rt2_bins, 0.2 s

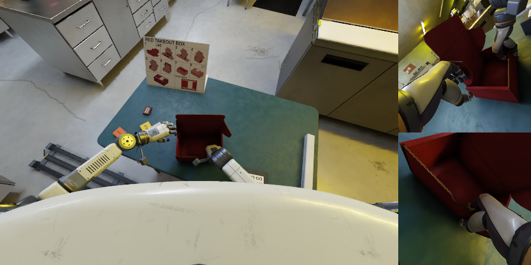R 368 -61 769, -18 -3 -98, 96 20 -18, 0, tips 15 39 124, 19 53 125, 5 50 123, -12 45 119, -27 51 109. L 449 138 888, 29 -32 -90, -46 78 -43, 35, tips 15 -21 124, 20 -71 125, 4 -72 125, -13 -73 122, -27 -75 109. Base. Head 0 62. Camera 113 1 1563, 47 0 -88, 0 -100 0

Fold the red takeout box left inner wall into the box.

0 128 128 128 128 128 128 255 128 128 128 128 128 128 128 128 128 128 128 128 128 128 128 127 116 129 133 129 133 157 128 128 128 128 127 128 128 128 128 128 128 128 128 128 128 128 128 128 128 128
